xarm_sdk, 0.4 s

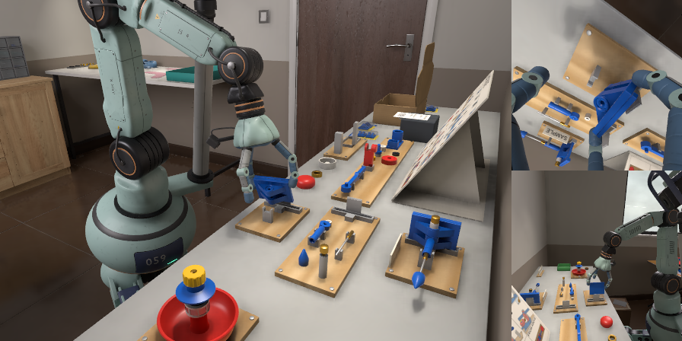R 372 152 868, 26 5 -96, -42 90 -7, 100, tips 0 -66 147, 48 25 147, -48 26 147. Base. Camera 963 -249 1202, -78 50 -39, 55 84 -2
arm.set_servo_cartesian([372.3, 151.7, 867.8, -175.8, 14.8, -153.8])
arm.set_gripper_position(600)
arm.move_thumb(0.0, -66.4, 146.5)
arm.move_index(47.8, 24.6, 146.8)
arm.move_middle(-48.0, 25.5, 147.2)
base.move(0.0, 0.0, 0.0)

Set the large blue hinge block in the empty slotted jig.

arm.set_servo_cartesian([369.6, 171.7, 875.7, -160.4, 10.6, -154.6])
arm.set_gripper_position(510)
arm.move_thumb(0.0, -66.3, 146.5)
arm.move_index(37.7, 22.5, 146.4)
arm.move_middle(-39.1, 23.9, 147.2)
